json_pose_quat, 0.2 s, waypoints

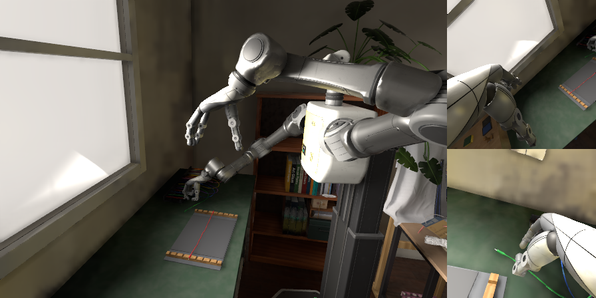R 654 -241 50, 12 30 -95, 93 -38 0, 4, tips 17 36 122, 19 66 124, 7 47 80, -11 44 71. L 482 381 548, 0 0 -100, -94 34 0, 104, tips 9 10 133, 25 -112 135, 6 -113 135, -11 -113 131. Base. Camera 451 1007 718, 2 -96 -29, -100 -3 2
{"right": {"position": [0.654, -0.241, 0.050], "rotation": [0.091, -0.819, -0.550, -0.135], "gripper": 0.004, "thumb": [0.017, 0.036, 0.122], "index": [0.019, 0.066, 0.124], "middle": [0.007, 0.047, 0.080], "ring": [-0.011, 0.044, 0.071]}, "left": {"position": [0.482, 0.381, 0.548], "rotation": [0.001, -0.575, 0.819, 0.002], "gripper": 0.104, "thumb": [0.009, 0.010, 0.133], "index": [0.025, -0.112, 0.135], "middle": [0.006, -0.113, 0.135], "ring": [-0.011, -0.113, 0.131]}, "base": [0.000, 0.000, 0.000]}

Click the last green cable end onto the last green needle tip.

{"right": {"position": [0.655, -0.234, 0.046], "rotation": [0.093, -0.819, -0.549, -0.136], "index": [0.019, 0.065, 0.124], "middle": [0.007, 0.046, 0.080]}, "left": {"rotation": [0.001, -0.574, 0.819, 0.002]}}
